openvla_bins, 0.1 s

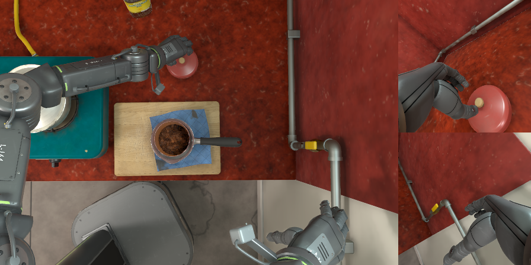R 157 140 530, -1 4 100, 88 -47 3, 81, tips 13 -10 103, 18 89 104, 3 90 105, -11 90 102, -24 88 86. L -53 -222 1001, 12 -5 99, -80 58 12, 38, tips 12 -14 105, 18 -64 106, 3 -65 105, -10 -66 102, -23 -67 92. Camera 1700, 1 -4 -100

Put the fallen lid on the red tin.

128 128 128 128 128 128 255 128 128 128 128 128 128 128 128 128 128 128 128 128 128 128 128 128 133 128 128 128 119 128 128 128 128 128 128 128 128 128 128 128 128 128 128 128
